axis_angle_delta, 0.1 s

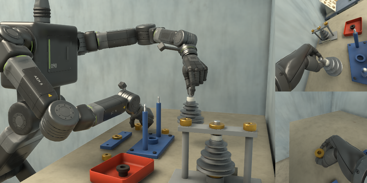R 339 187 825, -44 46 -77, 70 72 3, 23, tips 15 20 124, 15 72 125, 7 45 63, -10 43 56, -22 42 51. L 586 66 998, 4 -8 -100, -49 87 -9, 1, tips 17 -37 124, 16 -60 125, 7 -45 63, -10 -43 56, -22 -42 51. Base. Camera 781 -1010 1168, -34 93 -15, 94 35 -1

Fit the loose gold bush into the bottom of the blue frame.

right position: -0.1 0.0 0.0; gripper: 3.1; thumb: 0.0 -0.5 0.0; index: 0.0 0.7 0.0; middle: 0.0 -0.1 0.5; ring: 0.0 -0.1 0.3; little: 0.0 -0.2 0.2
left position: 0.0 0.0 0.6; rotation: -0.73 -0.68 0.10 0.1; gripper: 0.0; thumb: 0.5 -4.1 -2.5; index: 0.9 4.0 -2.5; middle: 0.0 0.0 0.0; ring: 0.0 0.0 0.0; little: 0.0 0.0 0.0
